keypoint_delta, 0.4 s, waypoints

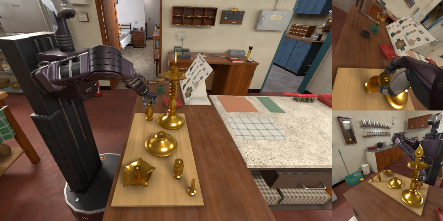R -81 462 752, 0 100 0, 62 0 78, 31, tips 13 16 104, 20 60 105, 5 60 105, -8 35 48, -18 34 43. Base. Camera 1395, 2 55 84, 100 -3 0

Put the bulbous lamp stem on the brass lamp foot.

R500473500510500513491500489t502526492i498486496m500487495r499501499l500501499 B500500500
